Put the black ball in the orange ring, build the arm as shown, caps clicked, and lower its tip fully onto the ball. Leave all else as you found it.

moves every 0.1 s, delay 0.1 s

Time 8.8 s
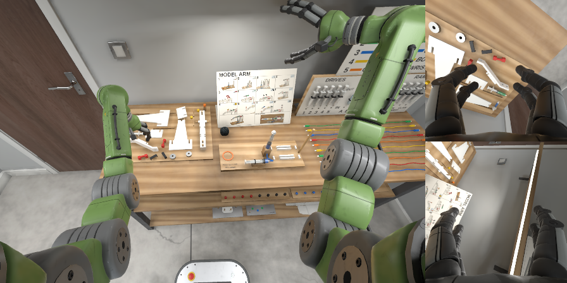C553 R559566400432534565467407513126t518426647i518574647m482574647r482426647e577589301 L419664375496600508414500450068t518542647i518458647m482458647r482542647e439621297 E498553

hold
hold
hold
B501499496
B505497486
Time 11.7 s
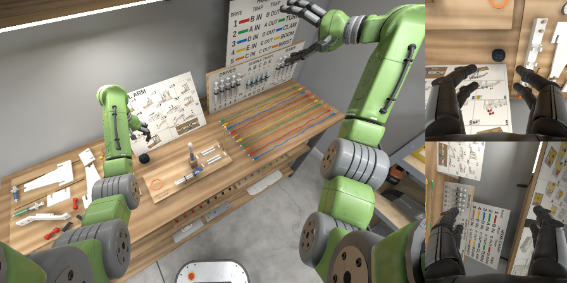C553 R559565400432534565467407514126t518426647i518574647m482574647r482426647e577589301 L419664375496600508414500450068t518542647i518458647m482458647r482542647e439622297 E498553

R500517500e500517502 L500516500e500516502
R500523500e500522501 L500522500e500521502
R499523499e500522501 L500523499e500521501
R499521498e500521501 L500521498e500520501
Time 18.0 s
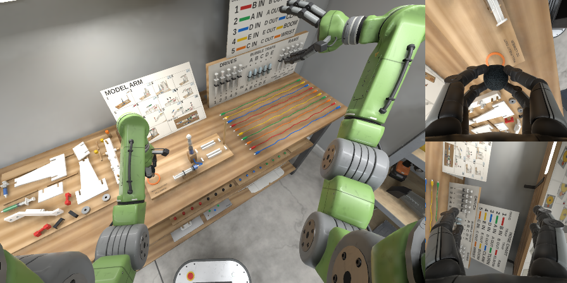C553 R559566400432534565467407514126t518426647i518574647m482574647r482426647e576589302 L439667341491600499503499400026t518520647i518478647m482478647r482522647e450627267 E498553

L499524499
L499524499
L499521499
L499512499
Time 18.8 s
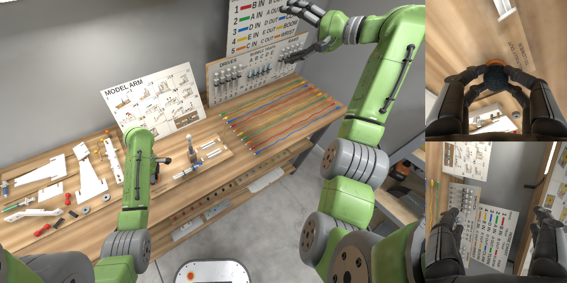C553 R559566400432534565467407514126t518426647i518574647m482574647r482426647e576589302 L438681341491600499503499400026t518520647i518478647m482478647r482522647e450633266 E498553

Lt500503500i500498500m500498500r500502500
Lt500511500i500491500m500491500r500510500
Lt500515500i500486500m500486500r500514500
Lt500513500i500487500m500487500r500513500
hold
Lm500497500r500503500
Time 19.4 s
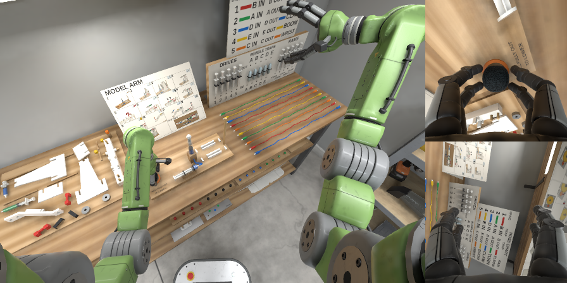C553 R559566400432534565467407514126t518426647i518574647m482574647r482426647e576589302 L438681341491600499503499400052t518534647i518466647m482466647r482534647e451633265 E498553

hold
hold
hold
L501481499t500505500i500495500m500495500r500506500
L501464500500498500500t500510500i500490500m500490500r500510500
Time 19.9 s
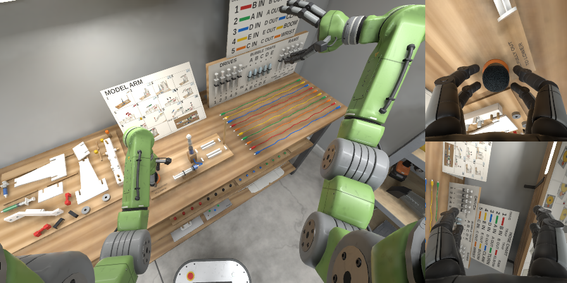C553 R559566400432534565467407514126t518426647i518574647m482574647r482426647e576589302 L438681341491600499503499400059t518537647i518463647m482463647r482537647e451633265 E498553

L493460503500491499500
L481465507500482497500
L469474510500475496500
L460482511500470496500
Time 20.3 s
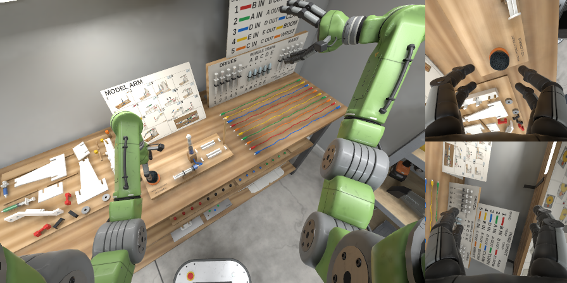C553 R559566400432534565467407514126t518426647i518574647m482574647r482426647e576589302 L433665343494600498521500402077t518547647i518454647m482454647r482546647e449625270 E498553

L453488509500469496500
L449493505501468497500
L447499502501468498500
L447504499501468499500
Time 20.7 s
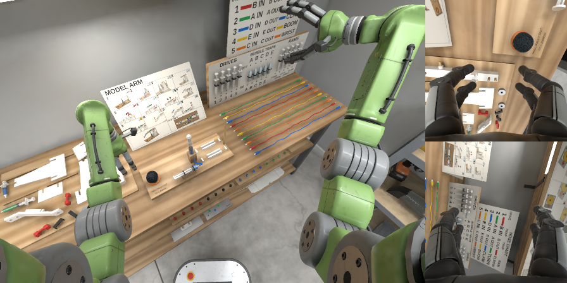C553 R559566400432534565467407514126t518426647i518574647m482574647r482426647e577589301 L413661346501600497564497423078t518547647i518453647m482453647r482546647e441617277 E498553

L447508498501468500500
L448512498501468501500
L452514498501468501500
L456514498502469502500
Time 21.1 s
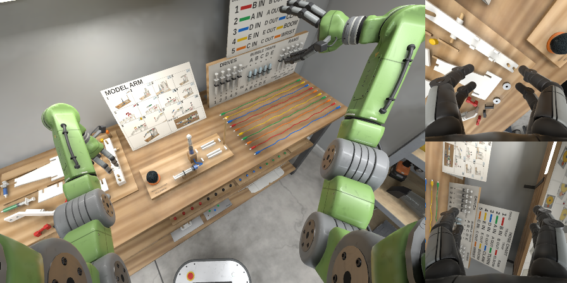C553 R559566400432534565467407514126t518426647i518574647m482574647r482426647e577589302 L391665346504600498593496462078t518547647i518453647m482453647r482546647e430614282 E498553

L461514498502469502500
L465514499502468502500
L470513499502468503500
L474512499502469503500
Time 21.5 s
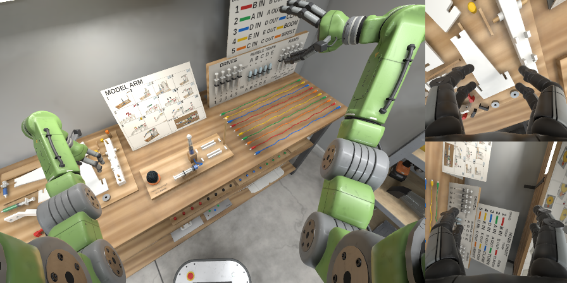C553 R559566400432534565467407514126t518426647i518574647m482574647r482426647e577589302 L374671346503600501600497510078t518547647i518453647m482453647r482546647e421612284 E498553

L479511499502470503500
L483509499502473503500
L491506499502483503500
L496502499501492502500
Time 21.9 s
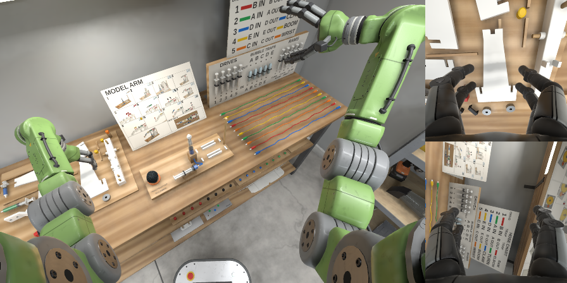C553 R559566400432534565467407514126t518426647i518574647m482574647r482426647e577589302 L365676346499600504587499549078t518547647i518453647m482453647r482546647e417611285 E498553

hold
hold
hold
hold
hold
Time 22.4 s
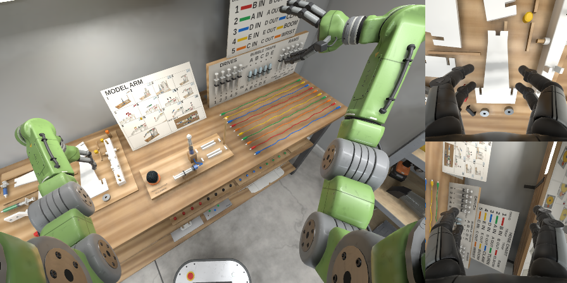C553 R559566400432534565467407514126t518426647i518574647m482574647r482426647e577589302 L364676346497600504585500553078t518547647i518453647m482453647r482546647e417611284 E498553

L501499500
hold
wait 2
L501511499
L502523499
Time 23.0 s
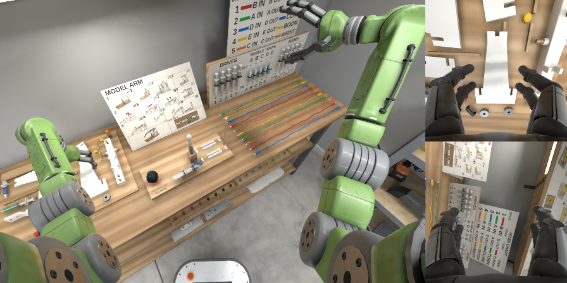C553 R559566400432534565467407514126t518426647i518574647m482574647r482426647e577589302 L365676346497600504585500553078t518547647i518453647m482453647r482546647e417611285 E498553

L502527498
Re500498501 L501523498e500511501
L501514498
hold
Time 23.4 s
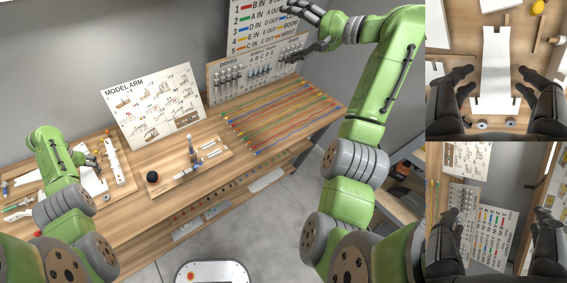C553 R559565400432534565466407514126t518426647i518574647m482574647r482426647e577588301 L365686346498600504585500553078t518547647i518453647m482453647r482546647e416614285 E498553

L501501499
hold
Lt500497500i500502500m500503500r500497500
Lt500492500i500507500m500508500r500492500
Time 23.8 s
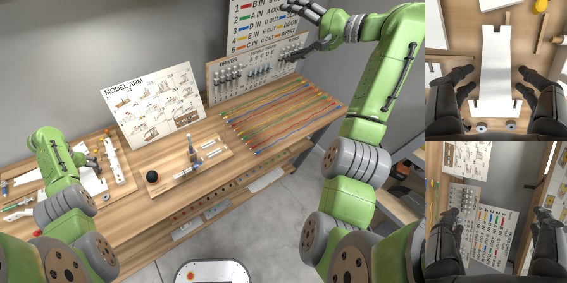C553 R559565400432534565467407514126t518426647i518574647m482574647r482426647e577588302 L365687346497600504585500553078t518547647i518453647m482453647r482546647e416615285 E498553

Lt500488500i500511500m500512500r500488500
Lt500489499i500511499m500512500r500488500
Lt500489499i500512499m500512500r500488500
Lt500495500i500505500m500510500r500495500
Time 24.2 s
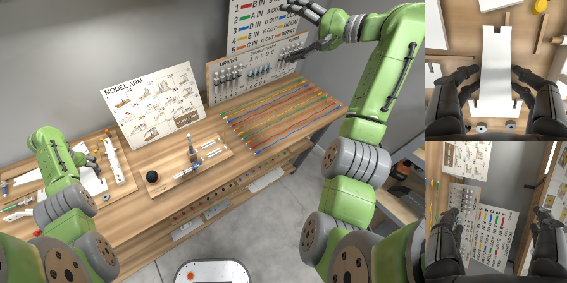C553 R559565400432534565467407514126t518426647i518574647m482574647r482426647e577588302 L365686346497600504585500553055t518534647i518464647m482462647r482538646e416615285 E498553

Lt500496500i500505500m500499500r500501500
Lt500498499m500505499r500495499
Lt500494498i500509498m500510498r500489498
Lt500491498i500514497m500516498r500484498
hold
Lm500515498r500485498
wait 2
L501484499
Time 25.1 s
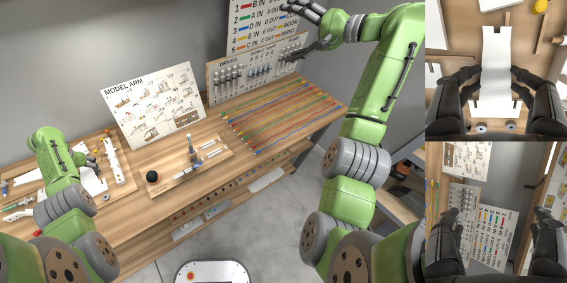C553 R559565400432534565467407514126t518426647i518574647m482574647r482426647e577588302 L365687346497600504585500553048t518531646i518468646m482463646r482536646e416615285 E498553

L501469498499503501500
L503467496495513506500
L507475493490523510500
L508480493487528511500
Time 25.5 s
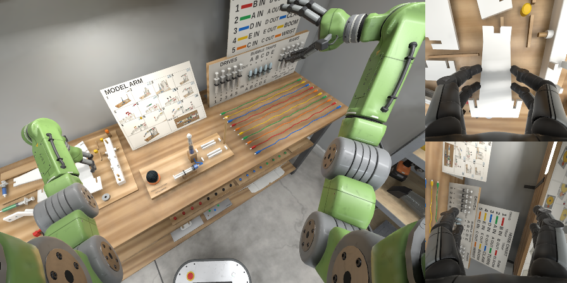C553 R559565400432534565466407514126t518426647i518574647m482574647r482426647e577588301 L366676345492600500591508541048t518531646i518468646m482463646r482536646e419613284 E498553

L508482493486530511500
L509483494485530510500
L510482495484529509500
L510481496484528508500
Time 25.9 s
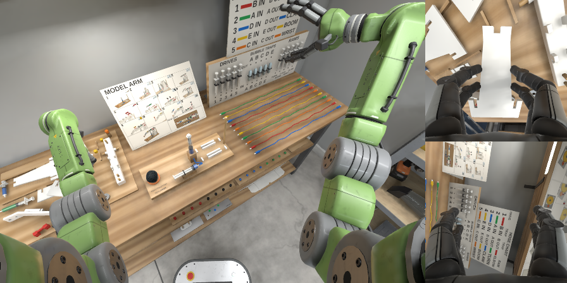C553 R559565400432534565467407514126t518426647i518574647m482574647r482426647e577588301 L369668342473595487596527494048t518531646i518468646m482463646r482536646e426614285 E498553

L511480497483528508500
L513478498482528508500
L515476498482527507500
L517476499481526506500
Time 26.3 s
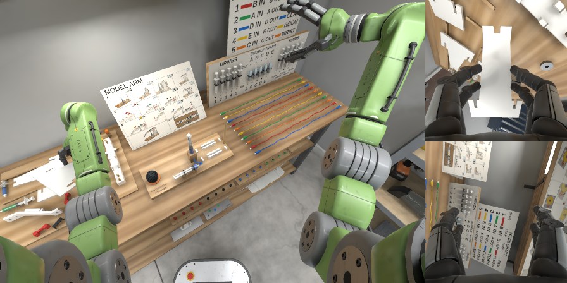C553 R559565400432534565467407514126t518426647i518574647m482574647r482426647e577588301 L373659341454586479580530448048t518531646i518468646m482463646r482536646e433616285 E498553

L519476501480526506500
L521475502480526506500
L523474502479526505500
L526473503478525505500
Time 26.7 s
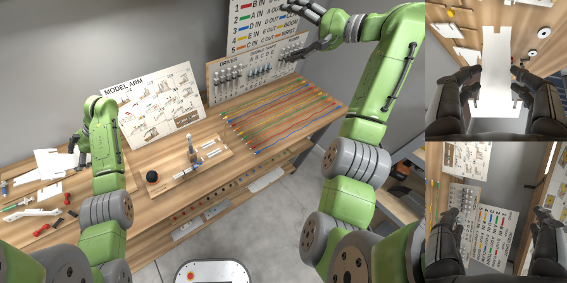C553 R559565400432534565467407514126t518426647i518574647m482574647r482426647e577588301 L381648342438575477550515415048t518531646i518468646m482463646r482536646e440617284 E498553

L528474504478525506500
L530474505478524505500
L532474505477523505500
L534473506477523506500
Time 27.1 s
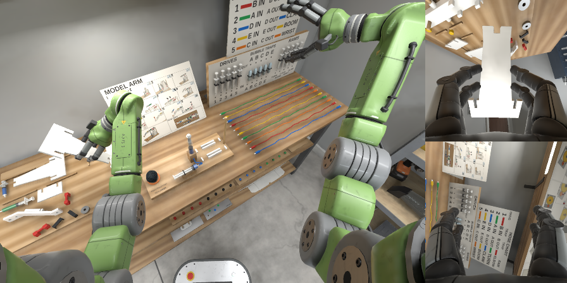C553 R559565400432534565467407514126t518426647i518574647m482574647r482426647e576588301 L394636345424562480514486402048t518531646i518468646m482463646r482536646e448617282 E498553

L536475506476523506500
L538476507476523506500
L539476508476522506500
L541478508475521506500
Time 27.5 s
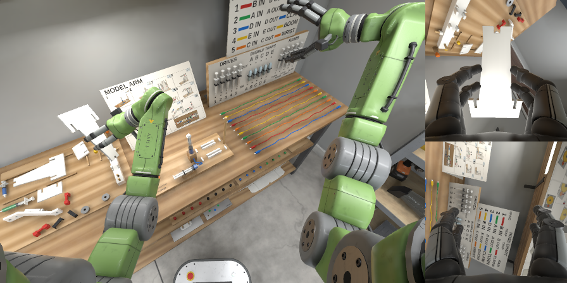C553 R559565400432534565467407514126t518426647i518574647m482574647r482426647e576588301 L410625348414549489483452414048t518531646i518468646m482463646r482536646e456617281 E498553

L542479508475521507500
L543481509475521508500
L543483510476521508500
L543485510475520509500
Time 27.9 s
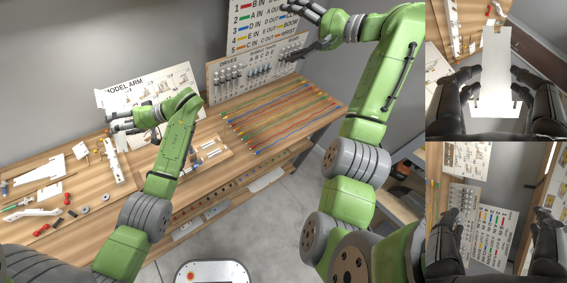C553 R559565400432534565467407514126t518426647i518574647m482574647r482426647e576588301 L429616353407537502467422447048t518531646i518468646m482463646r482536646e464615281 E498553

L543487510475520510500
L543490511475520510500
L542493511475519510500
L541495511475519511500
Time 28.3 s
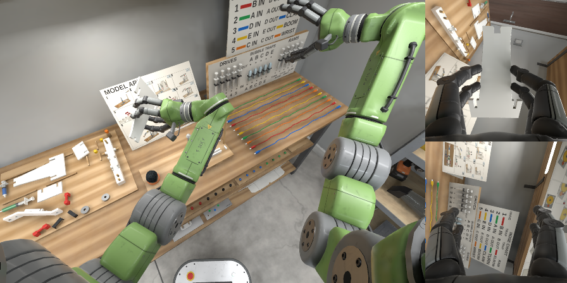C553 R559565400432534565467407514126t518426647i518574647m482574647r482426647e576588301 L448610359406528518471405491048t518531646i518468646m482463646r482536646e472612281 E498553

L539498512476519513500
L538501512476519514500
L536505512476519514500
L534508512477519515500
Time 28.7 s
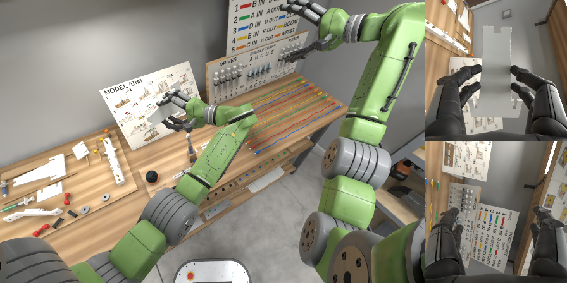C553 R559565400432534565467407514126t518426647i518574647m482574647r482426647e576588301 L466610365408519535493406533048t518531646i518468646m482463646r482536646e479610281 E498553

L532511513477518517500
L529514513478518518500
L527516513478518518500
L524520512479518519500
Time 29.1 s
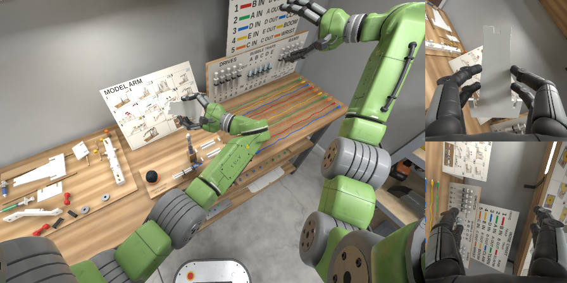C553 R559565400432534565467407514126t518426647i518574647m482574647r482426647e576588301 L480615372416512553528426561048t518531646i518468646m482463646r482536646e483609279 E498553

L521522512480518520500
L519525512481517522500
L517527512482517523500
L515529511483517524500
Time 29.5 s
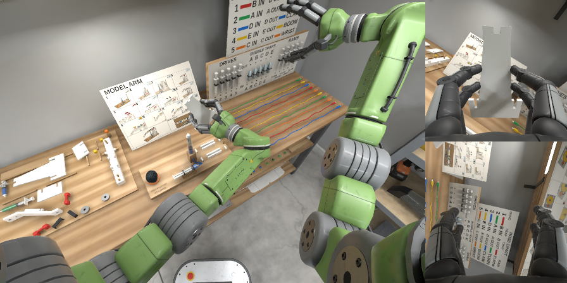C553 R559565400432534565467407514126t518426647i518574647m482574647r482426647e576588302 L491624378429506570563461567048t518531646i518468646m482463646r482536646e484610277 E498553

L514532510484516524500
L510538508487514522500
L507542505491511518500
L502539502495506510500
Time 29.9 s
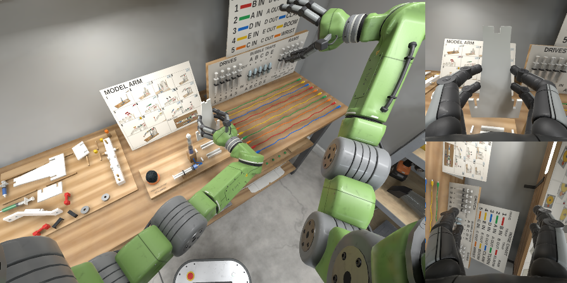C553 R559565400432534565467407514126t518426647i518574647m482574647r482426647e576588302 L498639383444501583583500556048t518531646i518468646m482463646r482536646e483613277 E498553

L499530500
L498519499
L498511499
L498505499
